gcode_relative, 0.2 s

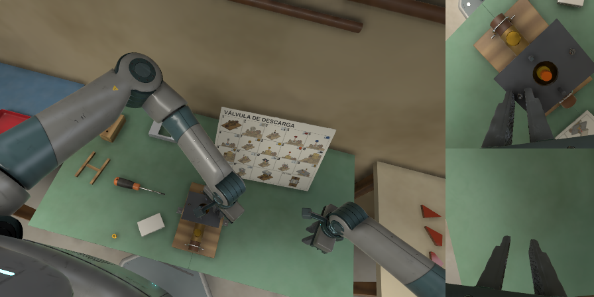R 427 -435 147, 0 0 -100, 99 -12 0, 31. L 385 -128 140, -1 0 -100, 44 90 0, 17. Base. Camera 165 -131 1037, 45 8 -89, 36 -93 10

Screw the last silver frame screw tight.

T1 G91 G1 X0.1 Y0.3 Z0.1
T2 G91 G1 X0.1 Y0.4 Z0.3 A0.0 B0.1 C22.8 S17.4
